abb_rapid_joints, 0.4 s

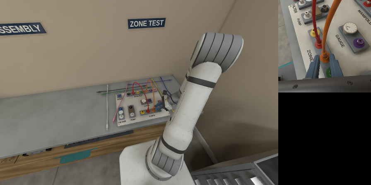R joints 41 24 135 50 54 -154, 385 -94 66, 20 65 -73, 95 -32 -3, 21. Torso joints 462. Base. Head -13 46. Camera 3 132 675, 68 -16 -72, -22 -97 0
MoveAbsJ [40.5,24.1,134.6,50.4,54.1,-153.6], vmax, fine, tool0;
g_MoveTo 21.2;
Set_torso [462.0];
Set_base [0.0,0.0,0.0];
Set_head [-12.9,45.9];

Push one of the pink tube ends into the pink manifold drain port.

MoveAbsJ [40.6,11.3,136.7,39.1,56.0,-130.2], vmax, fine, tool0;
Set_base [-0.1,0.0,0.0];
